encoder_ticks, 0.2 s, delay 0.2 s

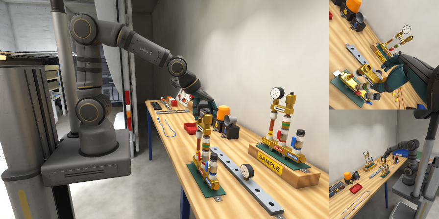R joints 11 -5 -3 122 9 26 -24, 458 -76 249, 0 -10 -100, 100 2 -1, 45, tips 12 11 104, 20 68 105, 5 68 106. Torso joints 586. Base. Camera 188 -637 447, 20 94 -27, 98 -21 -1
2171,1992,2015,3440,2155,2345,1779,45,12,11,104,20,68,105,5,68,106,586,0,0,2048

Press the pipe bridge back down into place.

2168,2021,2026,3487,2138,2262,1810,44,12,10,104,20,67,105,5,69,106,586,0,0,2048
